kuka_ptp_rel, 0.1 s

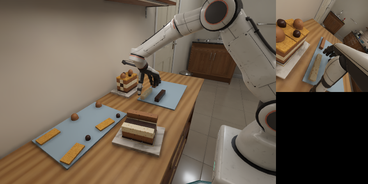R joints 12 36 87 -63 70 85, 662 -262 77, -2 0 -100, -5 -100 0, 136, tips 22 -24 171, 30 157 172, 6 157 174, -18 158 168, -40 155 141. Torso joints 537. Base. Camera 261 506 509, 46 -75 -47, -85 -52 -1

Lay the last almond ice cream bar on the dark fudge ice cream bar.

PTP_REL {A1 0.66, A2 0.24, A3 -0.19, A4 0.29, A5 -1.57, A6 -0.74}
